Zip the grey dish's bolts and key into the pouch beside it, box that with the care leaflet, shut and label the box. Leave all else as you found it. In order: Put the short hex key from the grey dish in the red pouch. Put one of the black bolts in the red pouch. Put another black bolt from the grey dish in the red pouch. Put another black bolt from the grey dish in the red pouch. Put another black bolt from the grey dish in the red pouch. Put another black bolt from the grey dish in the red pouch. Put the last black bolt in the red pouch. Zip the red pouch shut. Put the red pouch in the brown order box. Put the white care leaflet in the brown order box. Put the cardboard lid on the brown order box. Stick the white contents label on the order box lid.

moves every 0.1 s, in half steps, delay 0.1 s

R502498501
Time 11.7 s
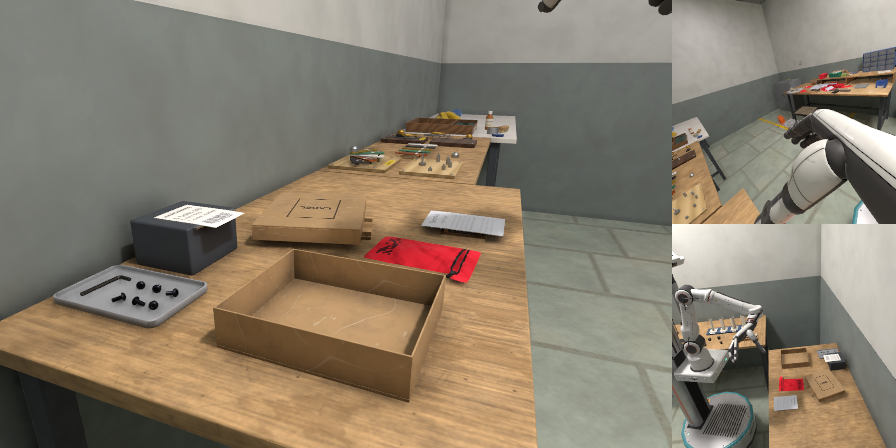C519 R600471428502563577599486509136t521485675i530648677m506649678r482650673l460647646e654402331

Ri499500500m500497500
R503500499i497500500m500473498r500485502l500497502
Ri494500500m501438479r501441491l502469509
Ri493500499m502423446r502416458l509424494
Rm503444439r503429424l511414454
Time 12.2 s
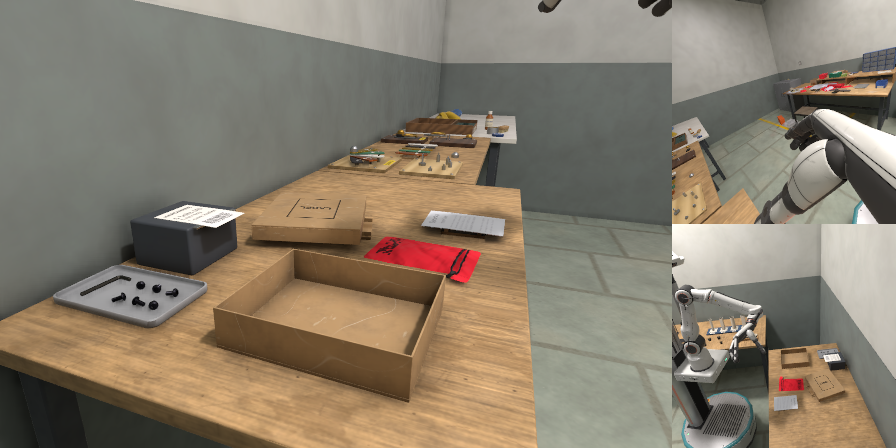C519 R600471428502563577599486509119t521485675i525648677m506601666r483608670l461627654e654402331

Rm502476456r501467433l506445432
Rm501495483r501494465l502484452
Rm500498491l499502479
Ri499501500m500500494r501501498l501501494
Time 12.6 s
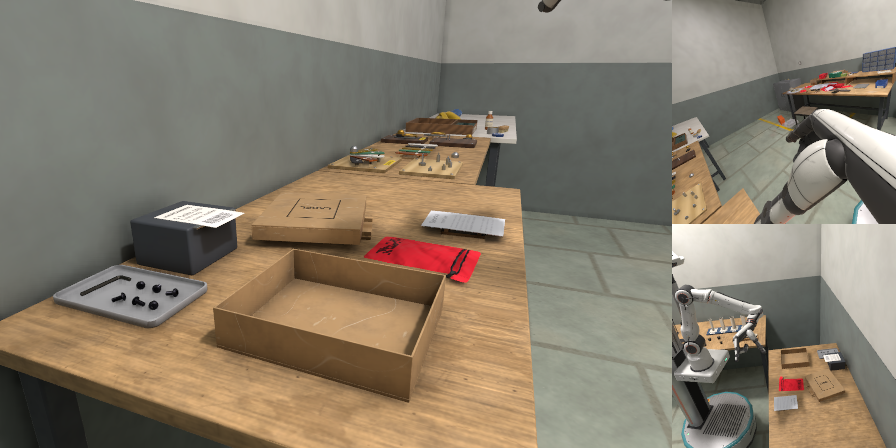C519 R600471428502563577599486509097t521484675i522643678m509562611r485557596l469554590e654402331

R491504496499494497500t500506501i499496500m500500495l501501495
R477514489497486492500t500511501i500490500
R461522484494476488500t500513501i500488500
R451526481492470485500t500513500i500489500
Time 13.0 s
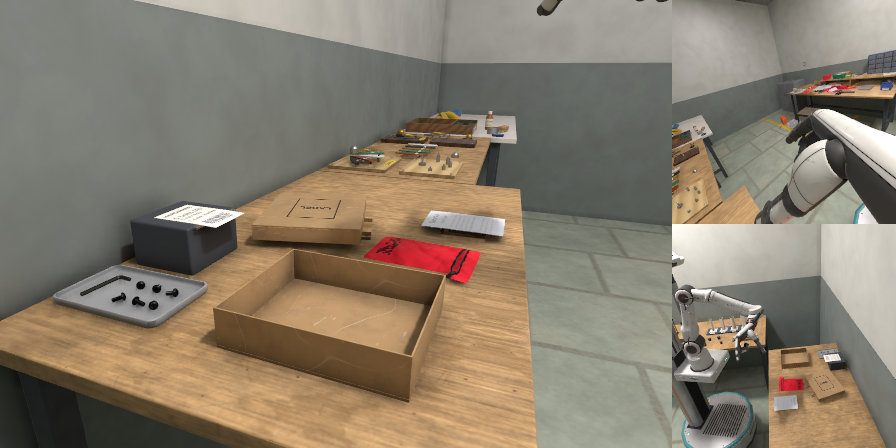C519 R596473426499565576597482516084t522493676i521635678m509562606r486557594l470555585e653402330

R447530477491468482500t500512500i500488500
R443532475493466483500t500512500i500488500
R441532474493466483500t500513500i500489500
R441532474492466485500t500512500i500488495
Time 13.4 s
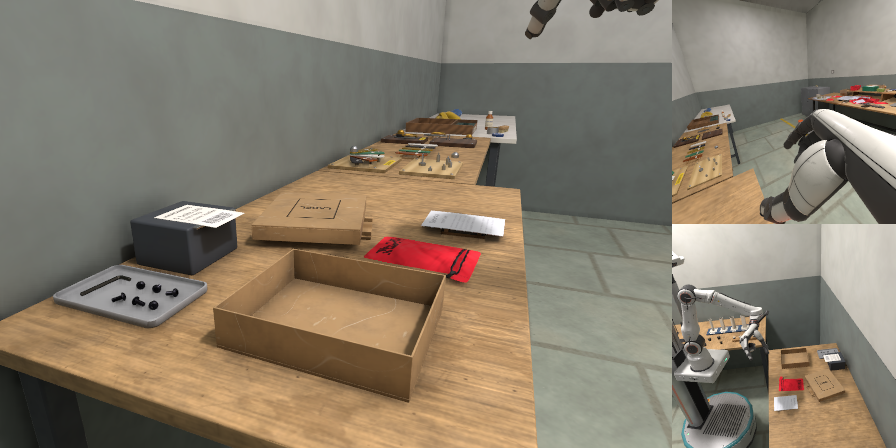C519 R583481421490570571587471540062t522508677i521620678m509562606r486557594l470555585e650403330

R439534475492466485500t500510499i500488489
R439534475493466483500t500509495i501488482
R434534475493466483500t500510487i502489484
R432536474493466483500t501509483i502490490
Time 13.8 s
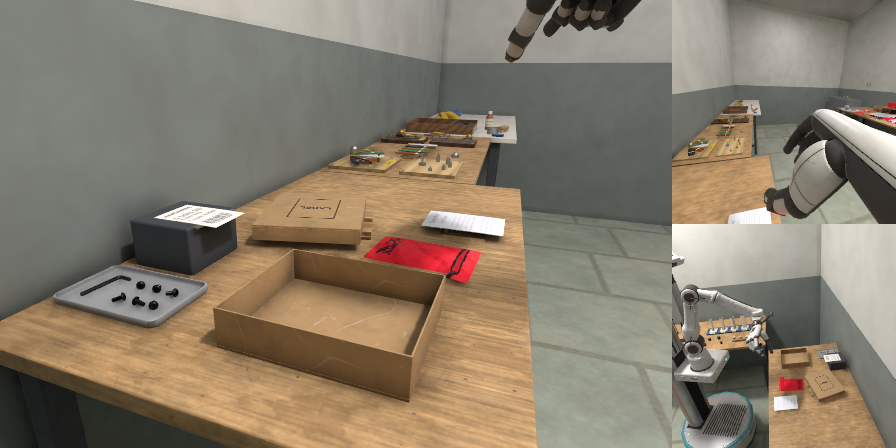C519 R569489415484576563570463562039t522522674i522603663m509562606r486557594l470555585e646404329

R431536473493466483500t500504490i502490496
R432538472493466483500t501505490i501491499
R428538470494464484500t501509494i501489500
R425540471494464484500t502511495i501495500
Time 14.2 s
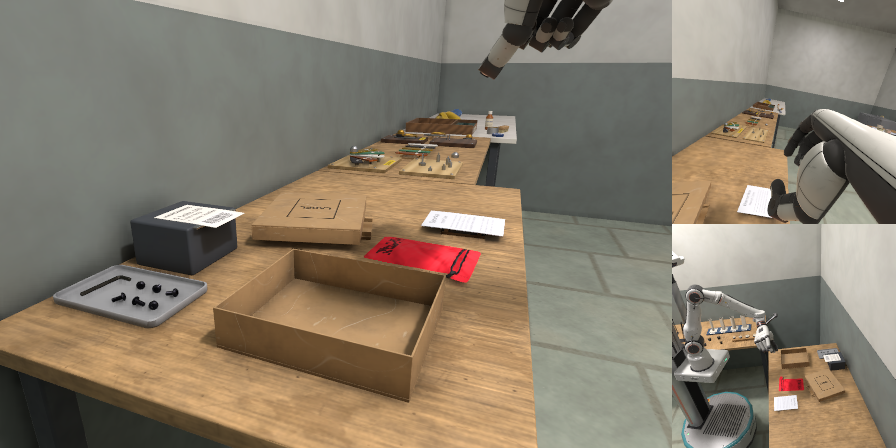C519 R553498409480581554546459578024t523531658i524592657m509561605r486557594l470555585e639406329

R425540471494466486500t501509499i500495500
R422540469494466486500t501506500i500497500
R420542468494464486500t500509500
R417542469496464485500t500501499i501495498m500500499r500500499l500500499
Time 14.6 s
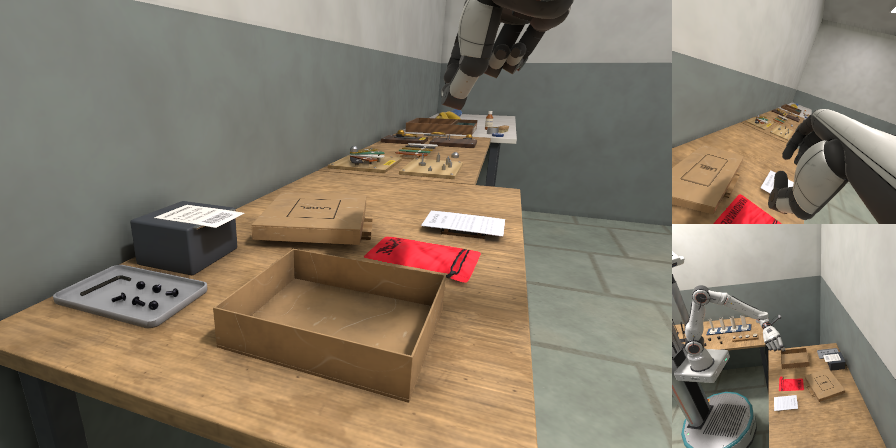C519 R535508402478586545519458589010t524542655i525586657m509561605r486557594l470555585e631409329

R417544469497464488500t501508496i502488494m500500496r500500496l501501497
R414544466497464488500t500501500i500499500m500501501r500499500l501500500
R414544466497464488500t500500501i499502501r500500501
R414544466497464488500t500500502i499506503
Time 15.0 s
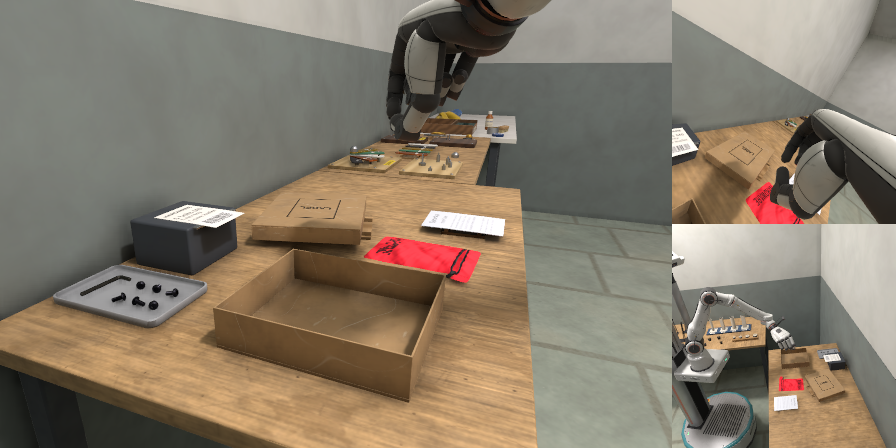C519 R516519394478590538490460591002t525548653i526580655m509561604r486557593l470556584e620415330

R414546467498464490500m500500501
R412546467497464492500t500502500m499500500
R414544466499466493500
R414544466501466494500
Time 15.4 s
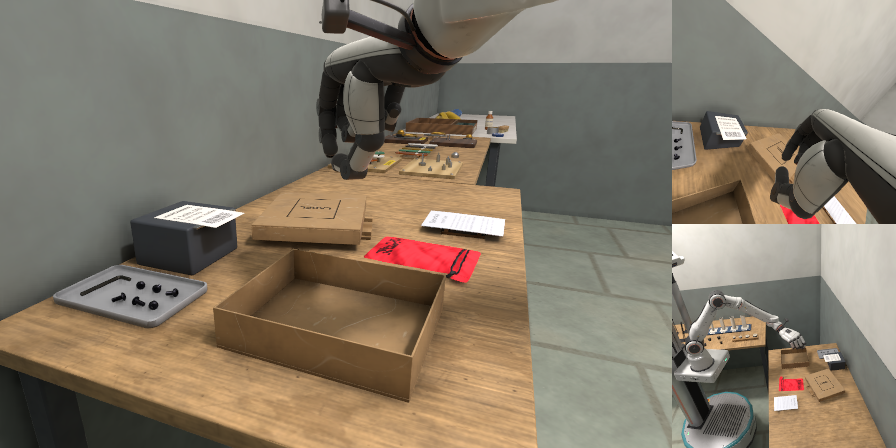C519 R496530387479593530463464585004t525548655i526584657m508562606r486557594l470555585e610424330

R414544466501466494500
R414544466502466496500
R423538470501470498500i501500500
R442528479501476498500
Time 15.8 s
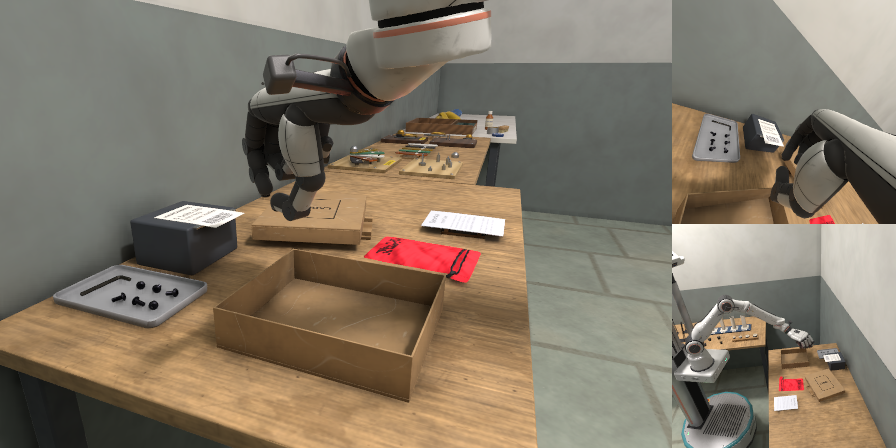C519 R477541378478594526440466573003t525549655i526584657m508562606r486557594l470555585e599435331

R466514488502484501500
R487502496
R499496502
hold
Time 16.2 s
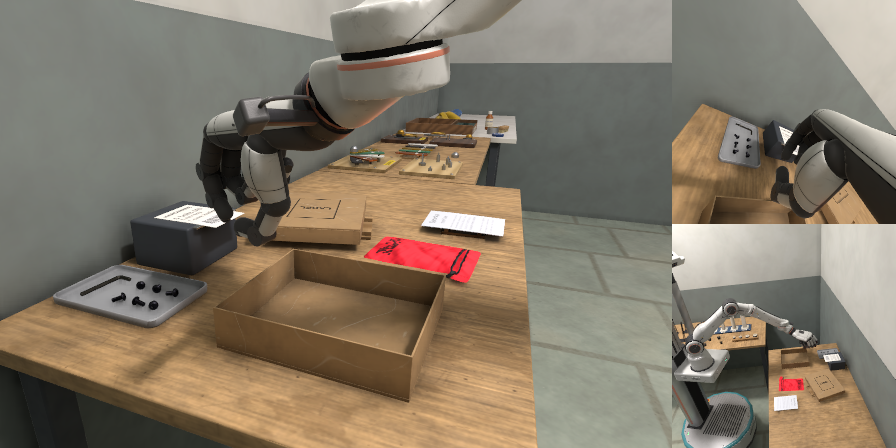C519 R471545376477594525434466567003t525549655i527584657m508562606r486557594l470555585e597438331

hold
Ri499500500m501500500
hold
R504494502
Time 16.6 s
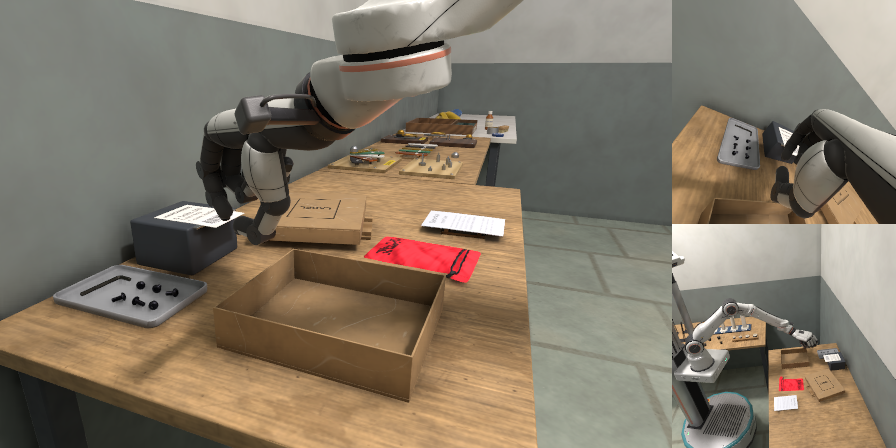C519 R470544376476594525434466567003t525549655i526584657m509562606r486557594l470555585e597437332

hold
hold
hold
Ri503493501
Ri502499503
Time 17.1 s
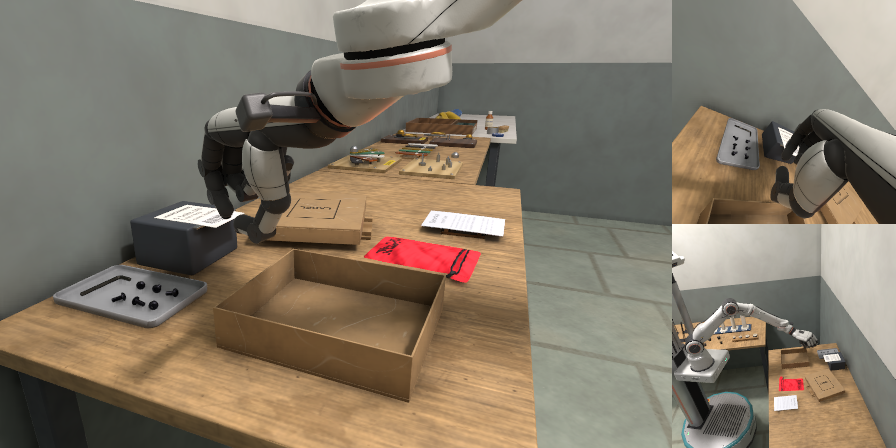C519 R471544376476594525434466567003t525549655i527583657m509562606r486557594l470555585e597437332

Ri502511505
Ri502514506
Ri502512505
Ri501506504
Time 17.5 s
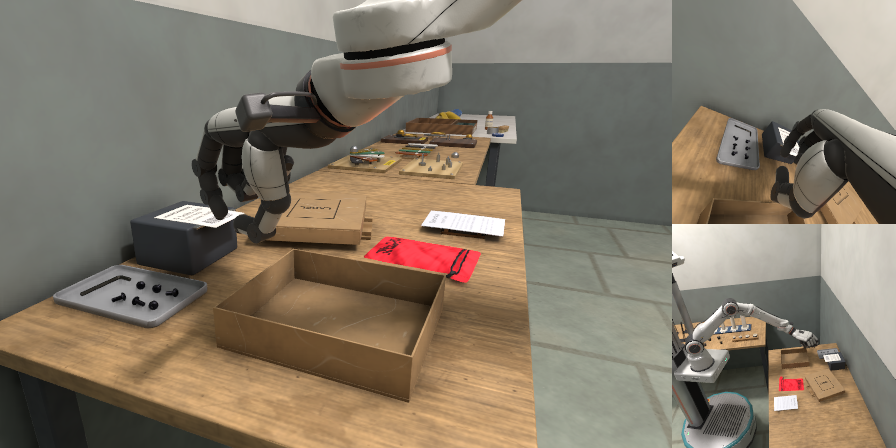C519 R471544376476594525434466567008t525549655i530594664m509562606r486557594l470555585e597437332

Ri500505503
Ri500504503
Ri500504503
Ri500504503
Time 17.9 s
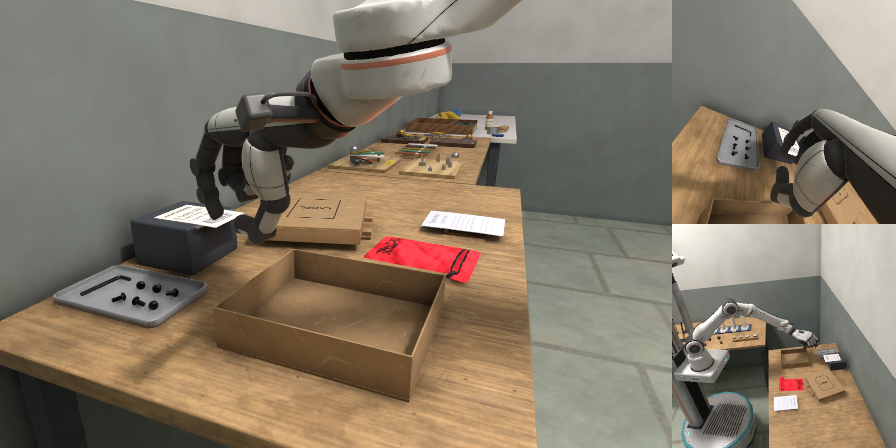C519 R471544376476594525434466567012t524549655i530601669m509562606r486557594l470555585e597437332

Ri500504503
Ri500504503
Ri500504503 B501500500
Ri500504502 B507504500
Ri500505502 B519511500
Ri500505502 B533518500
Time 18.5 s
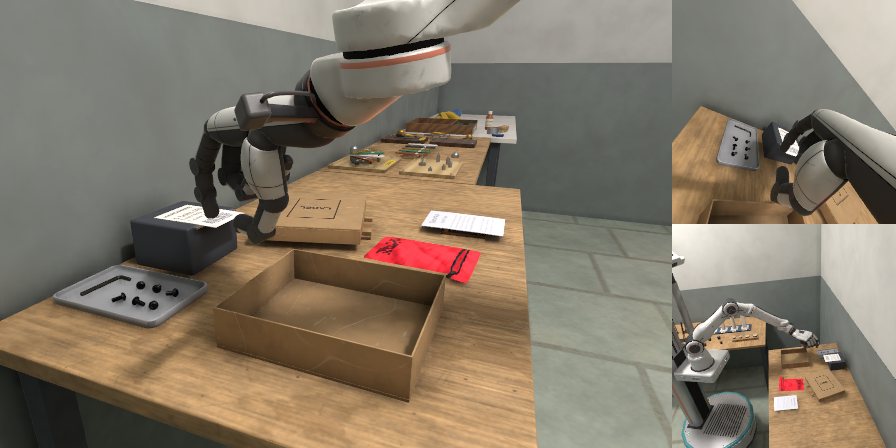C519 R469544377476594525434465567015t524549655i530607673m509562606r486557594l470555585e593437332

Ri500505502 B543523500
Ri500504502 B548525500
Ri500505502 B548526500
Ri500505502 B544523500
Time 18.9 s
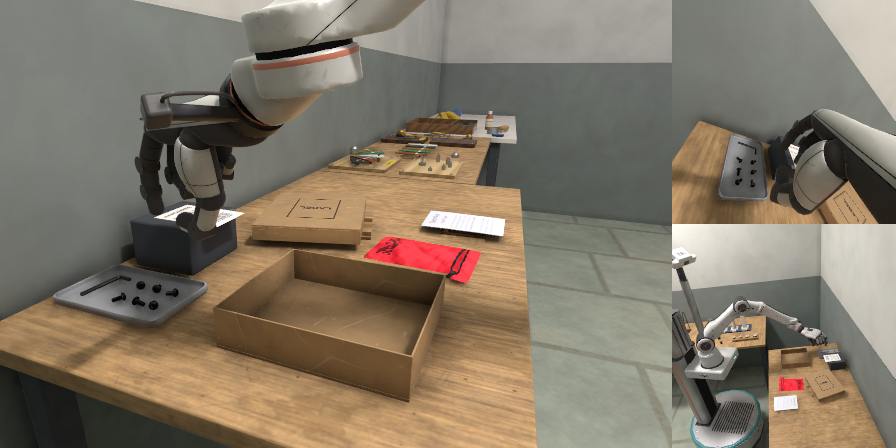C519 R446544379476594525434466567018t525549655i530614676m509562606r486557594l470555585e570437335

Ri500505501 B536519500
Ri500505501 B525513500
B512507500
hold
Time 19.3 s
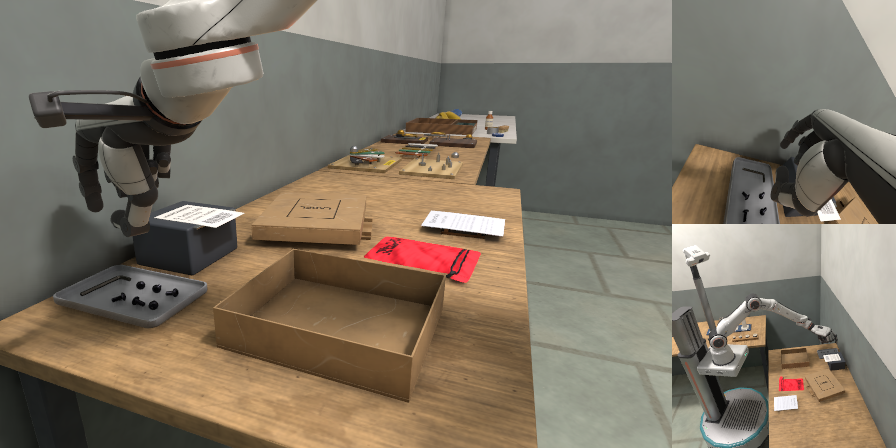C519 R431544381476594525434466567021t525549655i530621678m509562606r486557594l470555585e557437337

hold
hold
hold
hold
